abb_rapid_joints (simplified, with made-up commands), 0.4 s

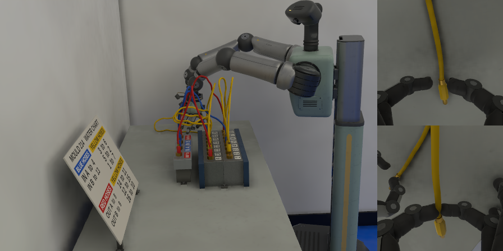R joints 109 23 -134 65 -47 53 -165, 648 -169 52, -14 41 -90, 59 -69 -41, 0, tips 0 -10 127, 23 77 145, 0 7 129, -23 78 145. L joints 106 -13 -126 58 -65 31 -127, 611 -59 27, 4 4 -100, -34 -94 -5, 17, tips 0 18 129, 23 -102 129, 0 -17 131, -23 -102 130. Torso joints 622. Base. Camera 8 2042 726, 28 -91 -30, -96 -28 -5
T_ROB_R: MoveAbsJ [108.7,23.1,-133.9,64.9,-46.6,53.0,-164.8], v10, fine, tool0;
T_ROB_R: g_MoveTo 0.0;
T_ROB_R: Set_thumb [0.0,-10.1,127.0];
T_ROB_R: Set_index [23.0,77.2,145.1];
T_ROB_R: Set_middle [0.0,7.1,129.1];
T_ROB_R: Set_ring [-23.0,77.8,145.2];
T_ROB_L: MoveAbsJ [106.5,-12.8,-125.8,58.1,-64.7,31.0,-127.0], v10, fine, tool0;
T_ROB_L: g_MoveTo 16.9;
T_ROB_L: Set_thumb [0.0,17.9,128.7];
T_ROB_L: Set_index [23.0,-102.4,129.3];
T_ROB_L: Set_middle [0.0,-16.8,130.6];
T_ROB_L: Set_ring [-23.0,-102.3,129.6];
Set_torso [622.3];
Set_base [0.0,0.0,0.0];

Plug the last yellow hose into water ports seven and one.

T_ROB_R: MoveAbsJ [108.6,23.1,-133.9,64.8,-46.5,53.0,-164.9], v10, fine, tool0;
T_ROB_R: Set_thumb [0.0,5.3,116.9];
T_ROB_R: Set_index [23.0,77.3,145.0];
T_ROB_R: Set_middle [0.0,-18.9,110.1];
T_ROB_R: Set_ring [-23.0,77.5,145.3];
T_ROB_L: MoveAbsJ [102.6,-13.3,-126.5,56.2,-63.7,28.5,-127.4], v80, fine, tool0;
T_ROB_L: g_MoveTo 17.3;
T_ROB_L: Set_thumb [0.0,18.8,128.9];
T_ROB_L: Set_index [23.0,-102.9,129.5];
T_ROB_L: Set_middle [0.0,-16.1,131.1];
T_ROB_L: Set_ring [-23.0,-102.8,129.3];
